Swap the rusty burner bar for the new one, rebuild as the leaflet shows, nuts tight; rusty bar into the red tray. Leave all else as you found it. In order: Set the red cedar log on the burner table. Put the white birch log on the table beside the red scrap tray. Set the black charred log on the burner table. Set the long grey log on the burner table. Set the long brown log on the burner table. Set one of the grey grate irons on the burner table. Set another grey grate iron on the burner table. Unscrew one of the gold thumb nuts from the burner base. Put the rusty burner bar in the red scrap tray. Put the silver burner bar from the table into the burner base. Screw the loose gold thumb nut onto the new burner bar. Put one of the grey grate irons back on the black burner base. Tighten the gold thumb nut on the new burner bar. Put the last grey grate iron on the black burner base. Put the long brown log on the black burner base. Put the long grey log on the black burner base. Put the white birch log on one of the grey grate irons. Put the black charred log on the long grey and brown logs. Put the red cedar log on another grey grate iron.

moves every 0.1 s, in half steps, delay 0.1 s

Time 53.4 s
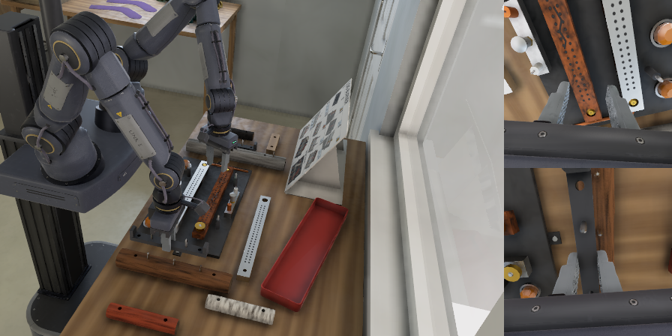C536 R468708445500600500478500402021e429581449 L493707530500600500423500563045e473589578

R480512422 L479498371498606499500
R481522429 L480498369497608501500
R485534441 L480500374498606499500
R490550462 L481502376500604500500
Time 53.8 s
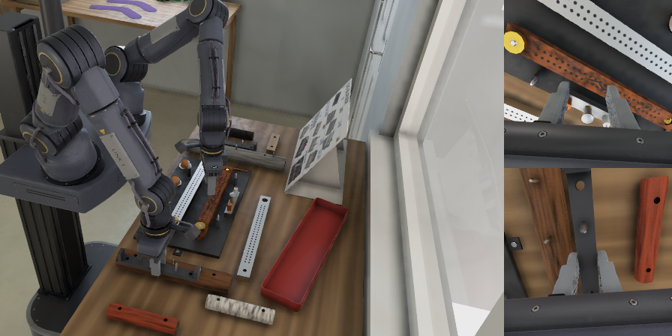C536 R464712429500600500478500402021e426585441 L489706503500600500488500599045e480599563

R496558484 L482506386500596500500
R498558499 L486534419498570499500
R498550503 L491560456498540499500
R498538503 L496566484498518499500
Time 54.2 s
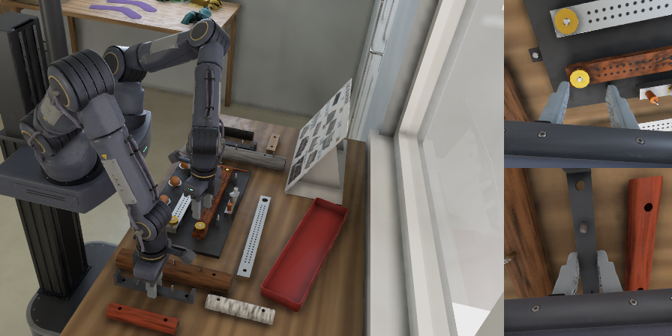C536 R463724423500600500478500402021e433593435 L486709479500600501551499586045e482612548

R499528502500500500520 L498552496498506499460
R499512502 L501526503498500499460
L500508504498498499460
L499498502500498500465
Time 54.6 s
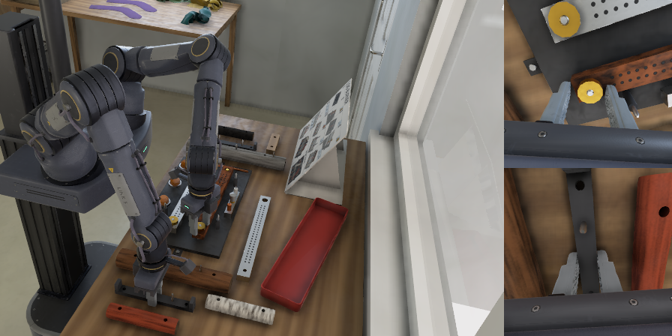C536 R463730423500600500478500402022e437598433 L485720477500600500558500582035e483619543

L496498500499500502500
hold
hold
hold
hold
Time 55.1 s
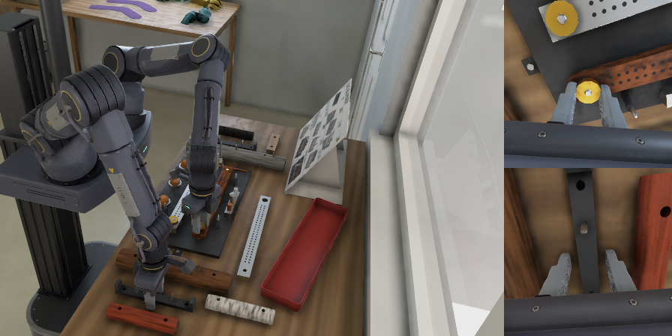C536 R463731423500600500478500402041e437598433 L485720477500600500558500582027e483619543

hold
R500498504
hold
R498498503
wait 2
R499486502 L496498500500452500500
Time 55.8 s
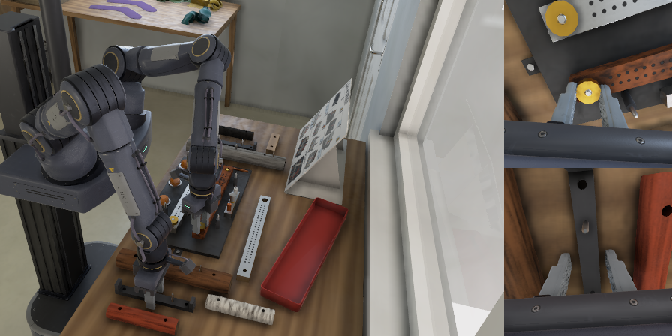C536 R463731424500600500478500402041e437598433 L485720477500600500558500582027e483619543

R499472502 L496498500500406500500
R499452502498496499500 L496498500498380499500
R497438501500488500508 L496498500498378499500
R496432495500470500500 L496498500500380500500
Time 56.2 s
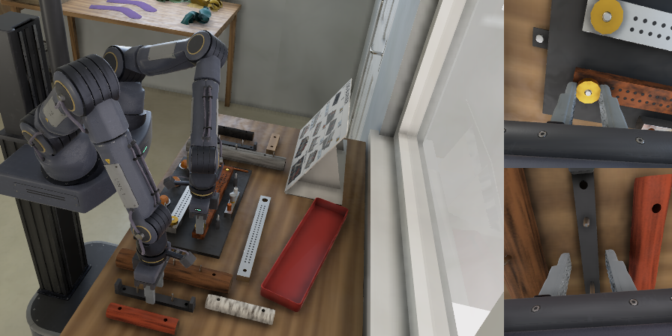C536 R463724424500600500480500402041e434594435 L486720478500600500499500600027e480616541

R492434491500450500500 L494498499500378500500
R491442488500434500500 L494498499498380499500
R492448486500426500500 L495498497498380499500
R491450483500422500500 L495498497498378499500
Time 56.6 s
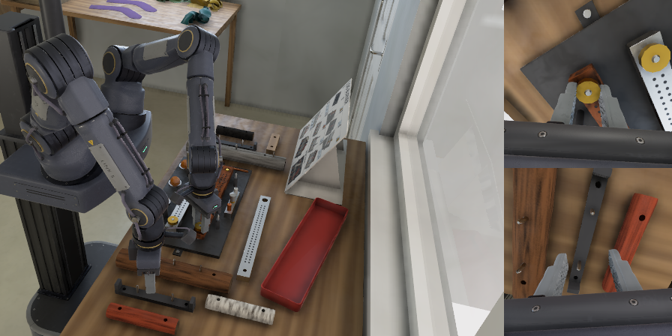C536 R461711422500600500517500401049e423587436 L485720478500600501425500566027e475611537

R490450485500422500500 L494498494498378499500
R490452485500422500500 L496498495498380499500
R492452486500422500500 L496498495498378499500
R492454486500424500500 L497498494498378499500
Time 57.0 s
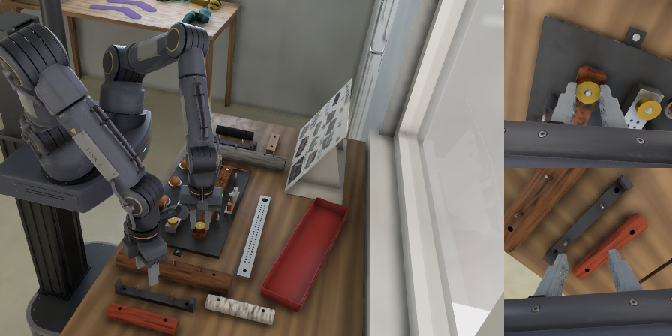C536 R460701418500600500566500425049e412583435 L485720478500600501401500488027e468608532

R492454486500426500500 L497498494498376499500
R493462489500440500500 L497498494498380499500
R493468492500450500500 L499498495498378499500
R496478495500464500500 L499498493499376497500
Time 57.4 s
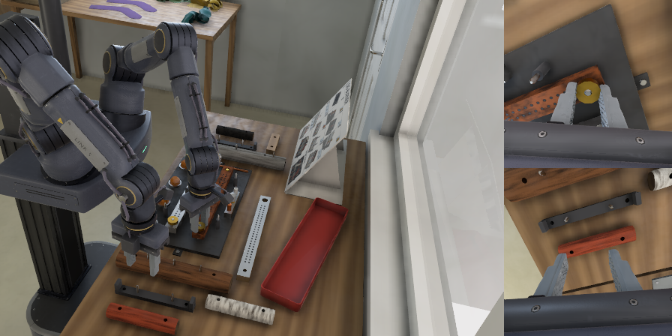C536 R458693415500600500593500464049e406581436 L484720478499600501443500418027e462606528

R497484498500476500500 L501498494499378497500
R498492499500488500500 L500498496499376497500
L500498496499378497500
L502498497499380497500
